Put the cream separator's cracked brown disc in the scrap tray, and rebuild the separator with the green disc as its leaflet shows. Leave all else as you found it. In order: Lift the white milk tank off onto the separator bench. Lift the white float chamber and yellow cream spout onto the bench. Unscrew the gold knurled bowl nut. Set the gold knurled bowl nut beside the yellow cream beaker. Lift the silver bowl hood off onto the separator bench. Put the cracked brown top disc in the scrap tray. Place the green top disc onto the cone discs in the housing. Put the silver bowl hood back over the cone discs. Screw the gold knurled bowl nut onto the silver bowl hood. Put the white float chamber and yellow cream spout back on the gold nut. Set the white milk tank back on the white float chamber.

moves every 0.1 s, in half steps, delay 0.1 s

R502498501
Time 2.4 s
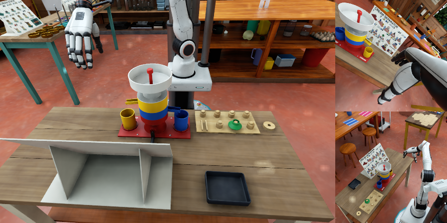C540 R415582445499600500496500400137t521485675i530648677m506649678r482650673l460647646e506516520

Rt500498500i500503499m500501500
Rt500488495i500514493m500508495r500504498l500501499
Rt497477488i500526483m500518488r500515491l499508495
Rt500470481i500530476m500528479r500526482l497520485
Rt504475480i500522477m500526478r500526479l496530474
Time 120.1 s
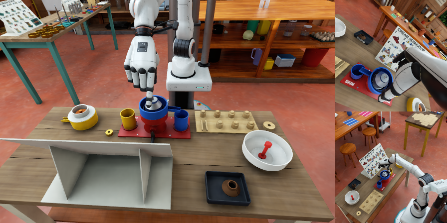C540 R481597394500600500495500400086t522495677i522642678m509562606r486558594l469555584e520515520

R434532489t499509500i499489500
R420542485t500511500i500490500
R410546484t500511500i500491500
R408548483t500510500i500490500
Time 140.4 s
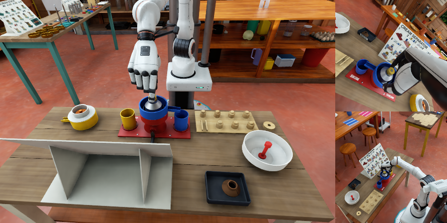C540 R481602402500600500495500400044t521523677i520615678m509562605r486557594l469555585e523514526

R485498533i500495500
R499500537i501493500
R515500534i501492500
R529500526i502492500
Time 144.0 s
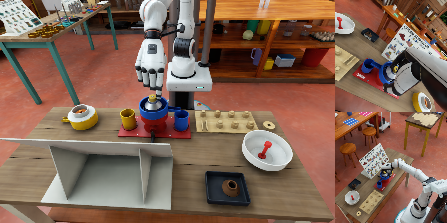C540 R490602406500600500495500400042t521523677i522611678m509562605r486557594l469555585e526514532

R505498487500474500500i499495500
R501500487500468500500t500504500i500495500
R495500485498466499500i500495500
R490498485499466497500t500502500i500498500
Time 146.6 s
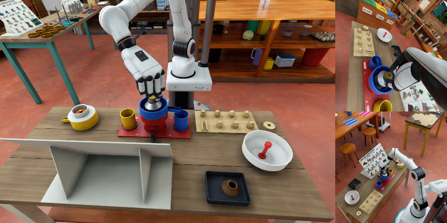C540 R483602395500600500575500434014t521541677i522590678m509562605r486557593l470555584e507520500

Rt502524492i503480493m500499495r500500496l501501496
Rt502523493m500500495r500500496l501501496
Rt502524493i503479493m500500495r500500496l501501496
Rm500500496r500500496
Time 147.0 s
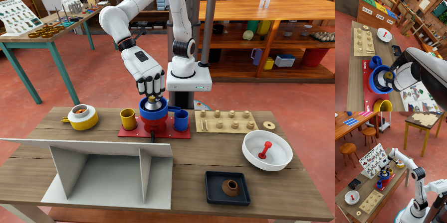C540 R483603395500600500575500434012t522542676i522589678m509562599r486557589l470557579e507520500

Rm500500496r500501496l500501497
R500496500500504500500i503480494m500500496r500501496l500501497
R500498500500530500500
R502498501500556500500m500500496r499501496l500501497
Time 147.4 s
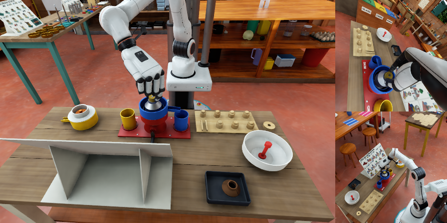C540 R483602395500600501569500427012t521542677i522588678m509562594r486558583l470558575e509519503

R502498501499568502500
R502498501499570502500m500501497r499502498
R501498503499566502500
R501500503498558503500m500502498r500502499l500501499
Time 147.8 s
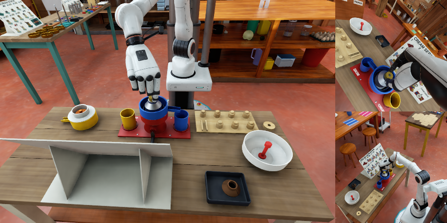C540 R483602395501600501524501403012t520542676i522589678m509562590r486559580l469559573e517515515

R501500503498554503500
R501500503499548502500
R501500503501546503500
R501500503501546503500
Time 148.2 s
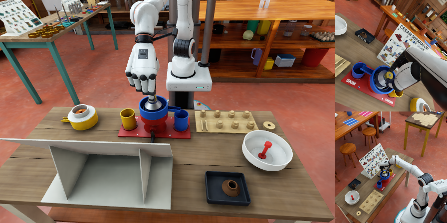C540 R483602395501600500486501401013t519543676i522589678m509564589r486560580l469560572e521514522

R499500502501546503500
R499500502501546503500
R499500502501544503500
R499500502501546503500
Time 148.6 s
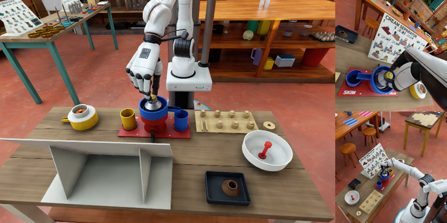C540 R483602395501600499454500411013t520543676i522589678m509564589r486560580l469560572e523514524

R499500502502550504500t505523493r499501499
R499500502502554504500
R499500502502562501500
R497498501502568501500
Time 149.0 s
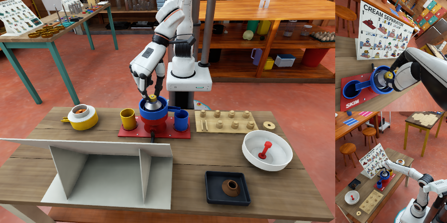C540 R483602395501600499422500438013t521543676i522589678m509564589r485561579l469560572e522514520

R498498499503572502500
R498498499503572502500
R498498499503572502500
R500498500503560502500
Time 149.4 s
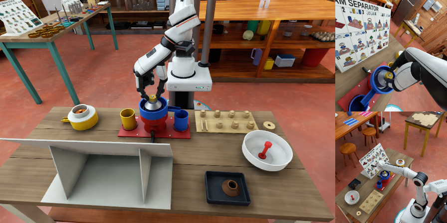C540 R483602395500600499401500487013t520543676i522589678m509564589r485561579l469560572e522517507

R500498500503532502500
hold
hold
R497496501501500498500t505520495i503482495
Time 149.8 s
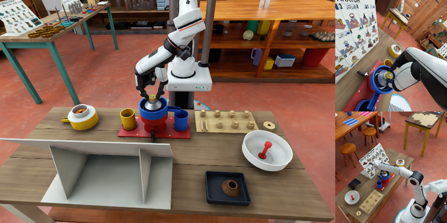C540 R483602395499600500400499501013t520543676i522589678m509564589r485561579l469560572e522518502

Rt502508498i501493498
R497494501t500499500i500501500
R499494502500498500500
R499496502500486500500t500499500i500502500
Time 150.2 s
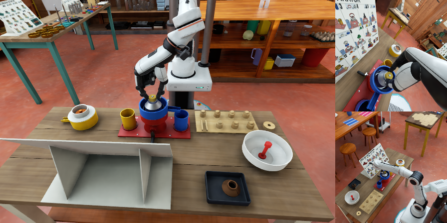C540 R483602395500600500400500501016t520540677i522591678m509564589r485561579l469560572e522518502

R499498502500472500500t500499500i500502500
R498498503500466500500t500496500i500504500m500500501r500500501l500500501
R500498504500464500500t501490500i500509500m500500503r500499502l500499502
R501500503498464499500t502490499i500509500m500498510r500497509l501497507
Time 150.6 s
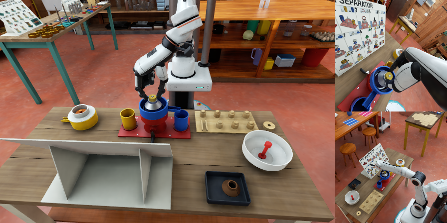C540 R483602395500600501403500477023t520536677i522596678m509564590r485560580l468560573e522516508

R501500503498464499500t501495500m500499508r500498506l502495507
R499498502497466501500m499500509r501496506l501498507
R498498503497466501500m499500508r501498505l500500504
R500500504500466500500t500501500m500500503l500501504
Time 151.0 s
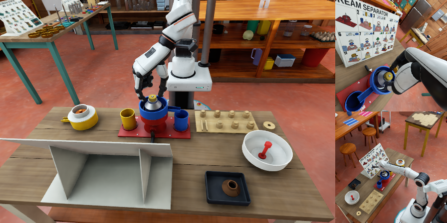C540 R483602395500600500412500452031t521530677i522602678m509562602r486556589l469556581e522515516

R501500503500464500500m500500503r500500503
R499500502498464499500m500500502r499501502l501500502
R501498503498466499500r499501502l501499501
R501498503498466499500
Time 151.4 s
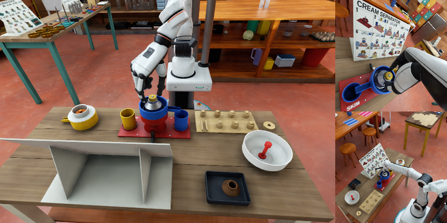C540 R483602395499600501428500431030t521531677i522602678m509562605r486557593l470556584e522514521

R501500503498466499500m500500501
R499500502499466497500
R499500502499466497500r500500501
R499498502498464499500
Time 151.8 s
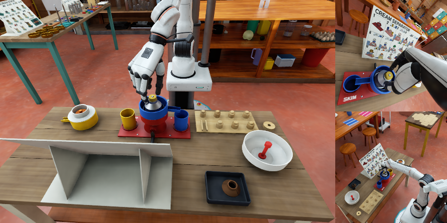C540 R483602395500600501449501414030t521531677i522602678m509562605r486557593l470555584e522514523

R501498503498464499500
R501500503498466499500
R499500502499466497500
R499500502499466497500
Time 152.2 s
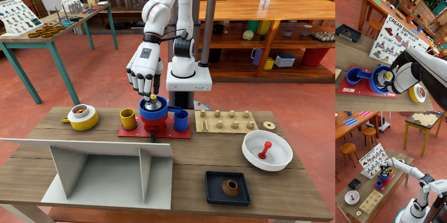C540 R483602395499600500474500404030t521531677i522602678m509562605r486557594l470555584e522514523

R500500500499466497500
R502500501499464497500
R500498500499464497500
R499498502499466497500
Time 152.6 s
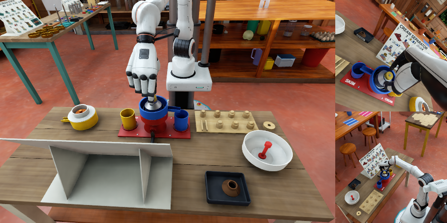C540 R483602395499600500500500400030t521531677i522602678m509562605r486557594l470555584e520515520

R502500501499466497500
R502500501498466499500
R500498500500466500500
R499498502501466498500
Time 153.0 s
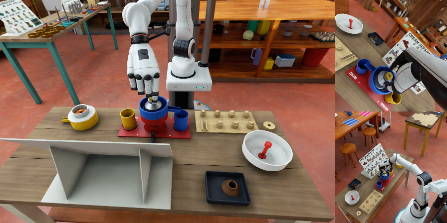C540 R483602395499600499526500404030t521531677i522602678m509562605r486557594l470555584e517515515

R501500503501464498500
R499500502501466498500
R499500502501468498500
R499500502501480498500
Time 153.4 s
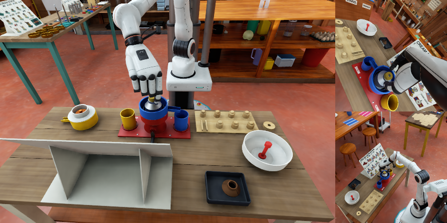C540 R483602395499600499551500414030t521531677i522602678m509562605r486557594l470555584e513517509

hold
hold
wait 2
Rt500506500i499494500
Rt500512500i499489500
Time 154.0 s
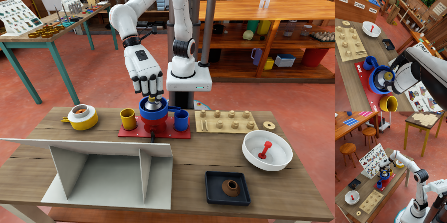C540 R483602395500600500553500415030t521531677i522602678m509562605r486557594l470555584e512517508

Rt500512500i500487500
R502498501t500511500i501487500
Rt500500499i500496500
Rt501506498i501495498m500500498r500501498l500500499
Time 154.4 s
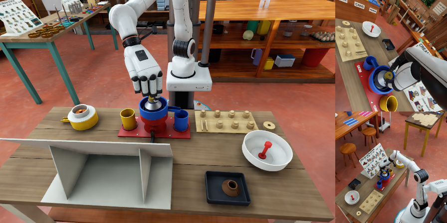C540 R483602395500600500553500415014t521541678i522590679m509562605r486557594l470555584e512517508

Rt502515495i502487495m500499495r500500496l501501496
Rt502523493i503480492r500500496
Ri503481493m500500495r500500496l501501496
Rt502523494i503480494m500500495r500500496l501501496
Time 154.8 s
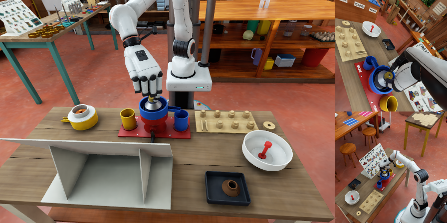C540 R483602395500600500553500415012t521542676i522588677m509561601r486557590l470556581e512517508

Rr500501496
Rm500500496r500501496l500501497
Rm500500496r500501496l500501497
R502498501500516500500
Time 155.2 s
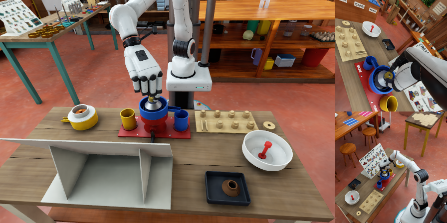C540 R483602395500600500553500415012t521542676i522589678m509562596r486558585l470558577e512517508

R502498501500546500500m500500496r500501496l500501497
R501498503500562500500
R501500503499560502500t504523493m500501497r499502498l500501498
R499500502499556502500
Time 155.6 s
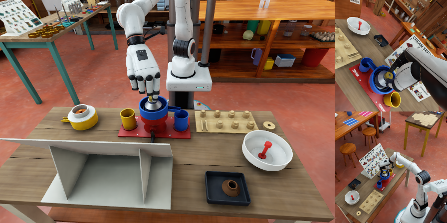C540 R483602395501600501521501402012t519543676i522589678m509562591r486558581l469559573e518515517

R499500502501552503500i503480493m500502498r499502499
R501500503501548503500
R501500503501546503500
R499500502501546503500
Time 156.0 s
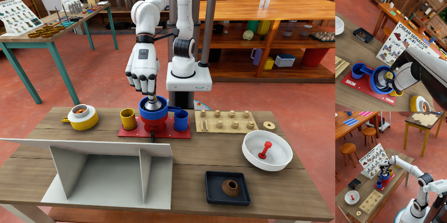C540 R483602395501600501483501401012t519543676i522589678m509564589r485560580l469559573e522514522

R499500502500546504500
R499500502500546504500t507522494r500501499
R499498502501534503500
R499498502501516503500
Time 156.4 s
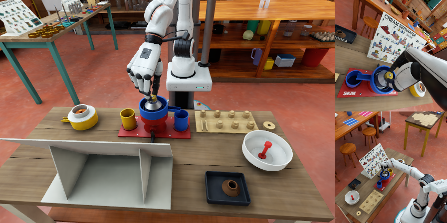C540 R483602395500600500452500412012t518543676i522589678m509564589r486561580l469559572e523514524

hold
hold
Rt509522494
Rt505511497i502490497
R499498502t499500500i500499500
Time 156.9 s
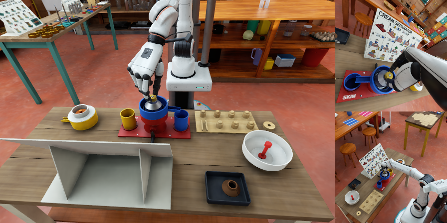C540 R483602395499600500449500414013t518542676i522589678m509564589r486561580l469559572e523514524

R499496502t500499500i500501500
Rt500499500i499502500
R499490502t501499500i500502500
R499480502t501498500i500502500
R497466501t502491500i500508500m500498506r500497504l501498503
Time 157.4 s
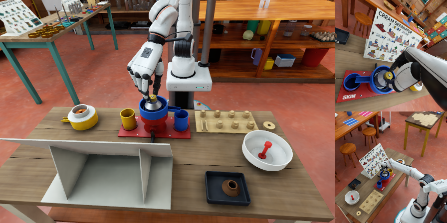C540 R483601395499600500448500414017t518540676i522592678m509564589r486561580l469559572e523514524

R495452501t502491500i499509500m500499506r501495505l501496505
R481452505501496498500t502494500m499498511r500498508l501497508
R461472507501492498500t502498500i500503500m499500509r500499505l500499504
R438496507500490500500m500500508r500500504l501500503
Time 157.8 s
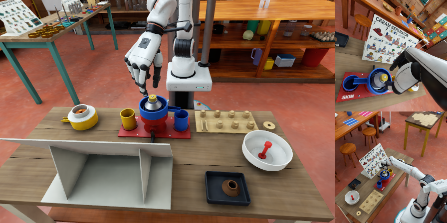C540 R480592395500600500450500413028t520532676i521601678m509562598r486557587l470555579e523514525

R420514509498488499500m500500503r500500503l501500502
R407524512498484499500m500500503r500500503
R402526512500484500500r500500503l500500503
R400528512500484500500r500500503
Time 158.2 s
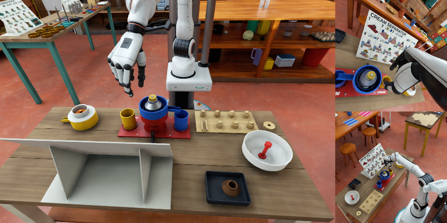C540 R462595397500600500460500408029t521531676i522602678m509562604r486557591l470555582e518515519

R400528512499484502500r500500503l500500503
R401526513497484501500m500500501
R402526512497484501500
R400528512499484502500
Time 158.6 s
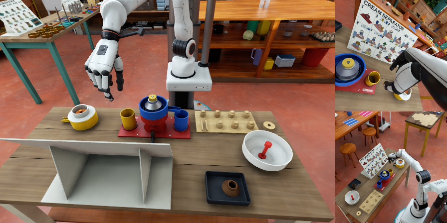C540 R440601400501600500472500404029t521531676i522602678m509561605r486557594l470555585e508517510

R400528512499484502500
R401526513499484502500
R402526512499484502500
R405526511499486502500
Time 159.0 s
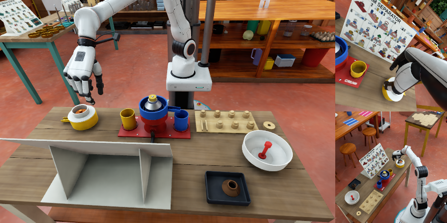C540 R418608403500600500485501401029t521531676i522602678m509561605r486557594l470555585e492524501

R415526510499488502500
R434530510499490502500
R456536507500492500500
R479534504
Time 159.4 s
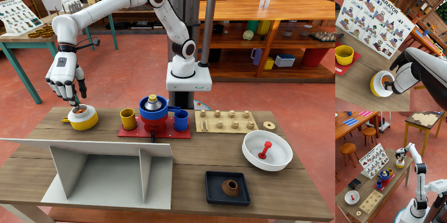C540 R400615405500600501494501400029t521531676i522602678m509561605r486557594l470555585e479532496

R493524503499500502500
R501512503
R502502501
hold
